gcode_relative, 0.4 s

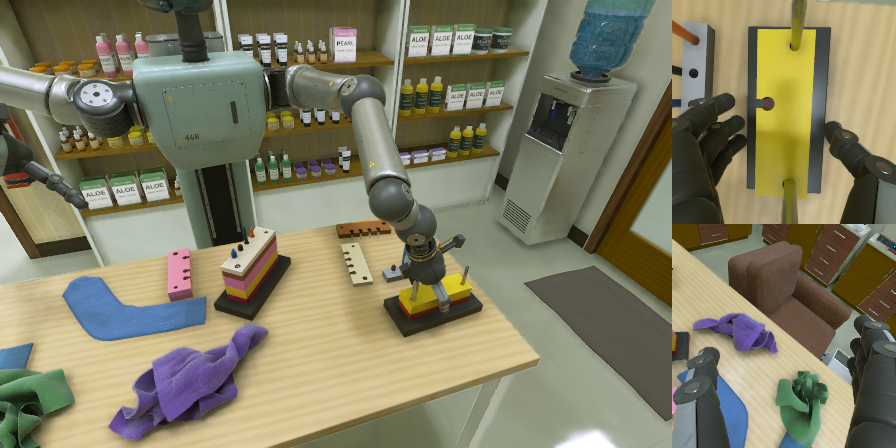R 478 -337 1163, 82 29 -50, 50 -79 36, 126, tips 0 -75 145, 23 74 147, 0 74 147, -23 74 147. L 674 346 869, -4 37 -93, 99 -10 -8, 78, tips 0 49 145, 23 -54 146, 0 -47 147, -23 -46 147. Base. Camera 1118 -110 1481, -73 35 -58, 43 91 1

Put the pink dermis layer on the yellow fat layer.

T2 G91 G1 X-0.9 Y-1.8 Z23.2 A0.0 B0.0 C0.2 S78.9
T2 M100 (index) 0.0 1.7 -0.1
